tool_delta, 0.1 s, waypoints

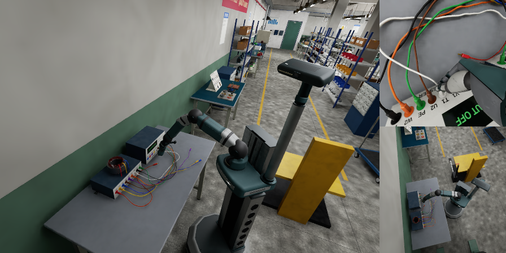R -173 1050 1321, -29 54 79, -24 76 -61, 0, tips 17 44 125, 17 56 127, 7 45 63. Base. Camera 1108, 4 51 86, 100 -8 0

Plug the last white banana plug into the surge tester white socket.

R488497508502498501500t503534483i507462479m500500500 B500500499
